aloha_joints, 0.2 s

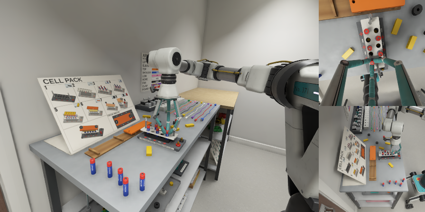R joints 101 47 -85 114 -84 98 24, 441 -136 63, -3 -3 -100, -73 -69 4, 9, tips 0 -10 199, 10 6 199, -9 6 199. Torso joints 258. Base. Camera 278 393 325, 35 -90 -27, -93 -37 5
[1.760, 0.824, -1.491, 1.992, -1.465, 1.711, 0.419, 0.05, 0.000, -0.010, 0.199, 0.010, 0.006, 0.199, -0.009, 0.006, 0.199, 0.258, 0.000, 0.000, 0.000]

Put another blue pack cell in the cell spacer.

[1.760, 0.824, -1.491, 1.991, -1.464, 1.711, 0.419, 0.05, 0.000, -0.010, 0.199, 0.010, 0.006, 0.199, -0.010, 0.006, 0.199, 0.258, 0.000, 0.000, 0.000]
